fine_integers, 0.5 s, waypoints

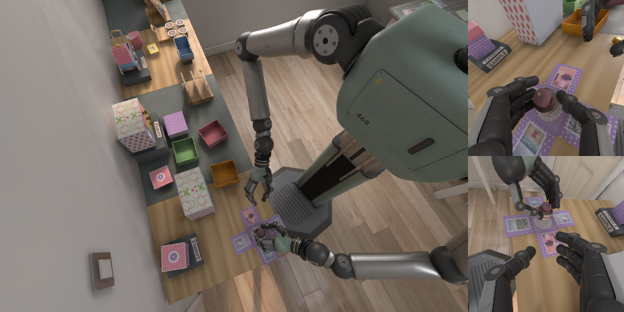R 356 -101 91, 51 60 -62, 86 -43 29, 33, tips 0 -26 144, 23 24 147, 0 24 147, -23 24 147. L 425 9 62, 41 -71 -58, -91 -29 -29, 31, tips 0 26 144, 23 -21 146, 0 -23 146, -23 -24 147. Base. Camera 545 -3 1003, -22 -32 -92, -81 58 -1
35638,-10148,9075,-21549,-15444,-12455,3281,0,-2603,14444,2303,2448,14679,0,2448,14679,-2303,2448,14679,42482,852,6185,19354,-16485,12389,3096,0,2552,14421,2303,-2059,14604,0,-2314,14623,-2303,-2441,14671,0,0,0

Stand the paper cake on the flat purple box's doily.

35637,-10151,9064,-21552,-15449,-12453,3359,0,-2653,14455,2303,2472,14658,0,2472,14658,-2303,2473,14658,42842,897,2920,19360,-16489,12384,1596,0,2044,14308,2303,-2099,14593,0,-1966,14538,-2303,-1906,14562,2,1,1
